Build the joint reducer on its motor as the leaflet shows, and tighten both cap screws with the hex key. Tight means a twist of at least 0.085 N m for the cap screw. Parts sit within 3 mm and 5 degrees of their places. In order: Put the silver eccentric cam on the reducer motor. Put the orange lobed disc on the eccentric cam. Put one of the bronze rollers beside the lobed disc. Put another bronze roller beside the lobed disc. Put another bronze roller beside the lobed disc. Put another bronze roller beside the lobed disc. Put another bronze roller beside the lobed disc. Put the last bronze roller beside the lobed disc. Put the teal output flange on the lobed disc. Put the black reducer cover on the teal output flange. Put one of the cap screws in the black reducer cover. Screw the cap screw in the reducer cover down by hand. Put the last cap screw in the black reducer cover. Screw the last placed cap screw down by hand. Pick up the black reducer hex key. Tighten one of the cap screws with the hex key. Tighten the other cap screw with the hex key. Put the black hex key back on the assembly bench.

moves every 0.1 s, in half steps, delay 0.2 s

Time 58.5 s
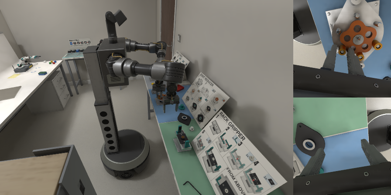C533 R538678470500600500401500486081e530576420 L522689536500600500597500474022e529593590

hold
L500500500
hold
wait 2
L498484500
L499466504500502500503
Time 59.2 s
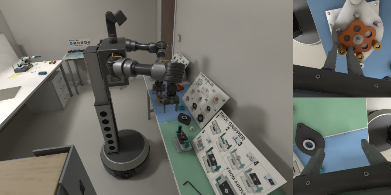C533 R538678470500600500401500486081e530576420 L522689536500600500597500474022e529593590

L505460530500514500500
L510464560500526500500
L514478588500538500500
L518488605500544500500
L518498613500548500500e489474602
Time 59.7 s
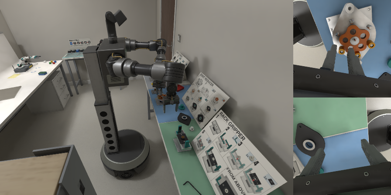C533 R538678470500600500401500486081e530576420 L523682542500600500594500465025e530587596

L519502616500550500500
L518504611500550500500
L519508610500548500500
L517512599500546500500
L513516583502540500500
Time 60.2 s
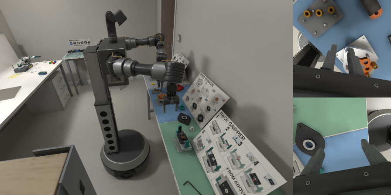C533 R538678470500600500401500486081e531576420 L527681569500600500571499430025e527582623

L508522551502530500500
L503526521500522500500
L501520504
hold
hold
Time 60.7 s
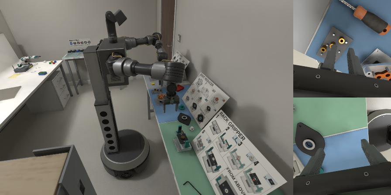C533 R538678471500600500401500486081e531576420 L530686587500600500546500411025e522584637

hold
L498520500
L498540500
L498548500
L500542500e502528490
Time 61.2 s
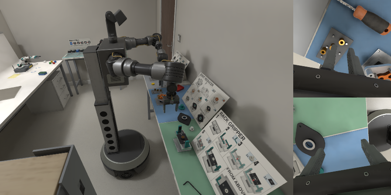C533 R538678471500600500401500486081e531576420 L530688587500600500545499411025e522585637

L500538500e502524490
L498530500
L498518501
L500506500
hold
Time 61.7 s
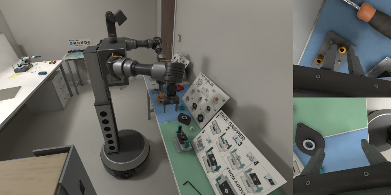C533 R538678470500600500401500486081e531576420 L530699587500600500545500411025e522593635

hold
hold
L500500500500500500475
hold
hold
hold
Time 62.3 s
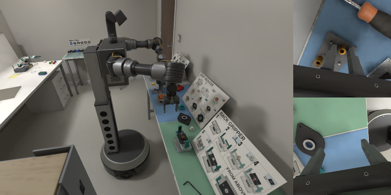C533 R538678470500600500401500486081e531576420 L530700587500600500545500411022e522594635

hold
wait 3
L500478500
L500454498
L502422492
L503406480
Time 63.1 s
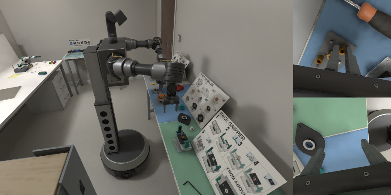C533 R538678471500600500401500486081e531576420 L530697587500600499545499411015e522593636

L512418443e519434449
L521446406e530456409
L526474383e533486389
L528492375
L526504383
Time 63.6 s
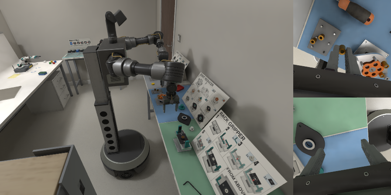C533 R538678471500600500401500486081e531576420 L533679573500600500545500411015e525579628

L521508404
L513516437
L506524468
L502520492
hold
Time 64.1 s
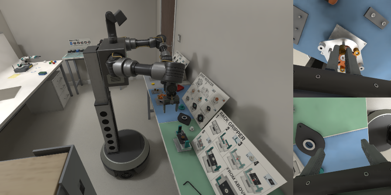C533 R538678470500600500401500486081e531576420 L538682550500600500545500411015e530582603

hold
L498500500
hold
hold
hold
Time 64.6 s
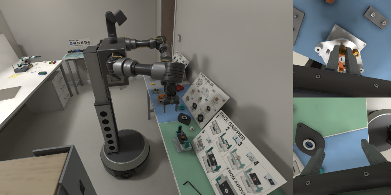C533 R538678471500600500401500486081e531576420 L538683549500600500545500411015e530584602

L500502502
L498504501
L498506500502500500500
L500508500
L500510500
L500512500
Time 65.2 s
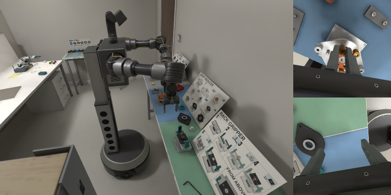C533 R538678471500600500401500486081e530576420 L538684549500600500545500411015e530585601

L500512500
L500512500
L500512500
L500512500
L500508500
